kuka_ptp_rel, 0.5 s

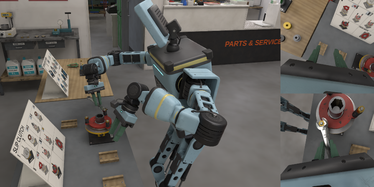R joints 93 39 -79 99 -81 82 -56, 456 -125 148, -14 33 -93, 91 41 1, 18. L joints 109 78 -83 133 -109 86 66, 428 359 254, 50 11 -86, 20 -98 0, 45. Torso joints 489. Base. Camera 536 1188 855, -23 -87 -44, -97 24 2

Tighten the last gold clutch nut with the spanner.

R: PTP_REL {A1 -1.03, A2 5.17, A3 0.19, A4 9.04, A5 -4.23, A6 -5.25, A7 17.42}
R: GRIP(0.4)
L: PTP_REL {A1 0.00, A2 -0.06, A3 -0.01, A4 -0.01, A5 -0.01, A6 0.03, A7 0.04}
